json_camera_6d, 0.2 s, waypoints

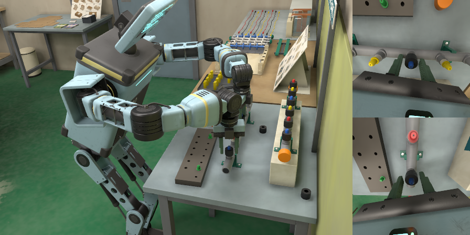R 199 122 1276, 9 87 49, 99 -3 -12, 43. L 284 -1 1483, 8 87 49, 48 -47 74, 43. Base. Camera 855, -8 -87 -49
{"right": {"position": [0.199, 0.122, 1.276], "rotation": [0.085, -0.496, 0.864, 0.993, -0.032, -0.116], "gripper": 0.043}, "left": {"position": [0.284, -0.001, 1.483], "rotation": [-0.874, -0.174, 0.453, 0.478, -0.468, 0.743], "gripper": 0.043}, "base": [0.000, 0.000, 0.000]}

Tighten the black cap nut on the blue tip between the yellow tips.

{"right": {"position": [0.198, 0.122, 1.276], "rotation": [0.086, -0.495, 0.865, 0.993, -0.031, -0.117], "gripper": 0.048}, "left": {"position": [0.285, -0.001, 1.483], "rotation": [-0.872, -0.175, 0.456, 0.482, -0.467, 0.742], "gripper": 0.048}, "base": [0.000, 0.000, 0.000]}
